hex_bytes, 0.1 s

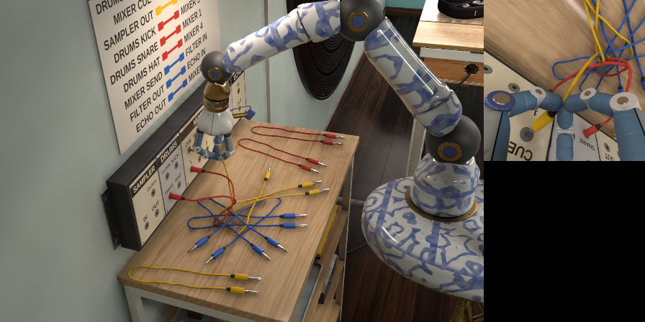R -106 744 1126, -10 99 4, -18 2 -98, 0, tips 0 -11 133, 6 5 132, -4 3 133. Base. Camera 896, -3 56 83, 100 5 0

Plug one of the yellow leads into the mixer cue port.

7C27F28088147BF7C4FFF800800800800800800800800800800800800
